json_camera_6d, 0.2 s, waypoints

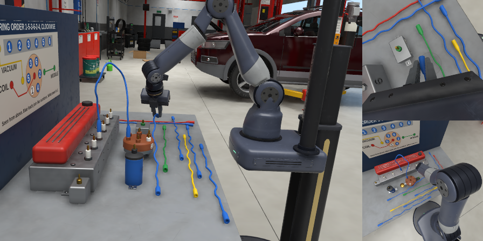R -101 -29 1408, 2 69 73, 99 9 -12, 14. Base. Camera 1293, 6 -96 -27
{"arm": {"position": [-0.101, -0.029, 1.408], "rotation": [0.152, -0.722, 0.675, 0.988, 0.094, -0.121], "gripper": 0.014}, "base": [0.000, 0.000, 0.000]}

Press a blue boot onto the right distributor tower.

{"arm": {"position": [-0.111, -0.049, 1.343], "rotation": [0.315, -0.401, 0.860, 0.949, 0.137, -0.284], "gripper": 0.000}, "base": [0.000, 0.000, -0.001]}
